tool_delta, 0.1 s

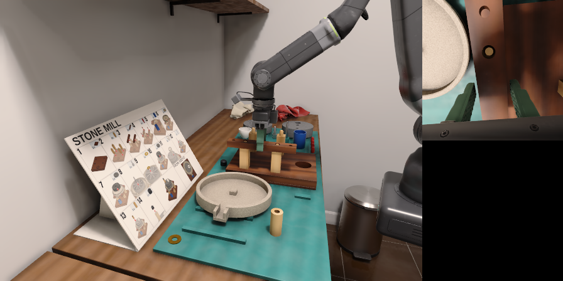R 157 322 819, 0 100 0, 32 0 95, 46. Camera 1258, -1 35 94, 100 2 0

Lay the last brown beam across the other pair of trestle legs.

R500500496500500500500
